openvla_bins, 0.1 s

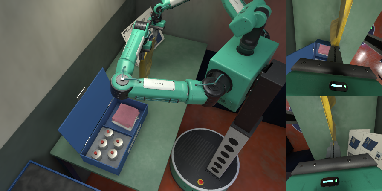R 79 -386 1506, -3 69 72, -92 -30 25, 2. L -9 -223 1359, 1 62 78, 96 21 -17, 2. Base. Camera 2135, -1 -62 -78

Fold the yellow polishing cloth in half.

127 126 126 132 129 127 0 127 129 128 128 133 131 0 128 128 128
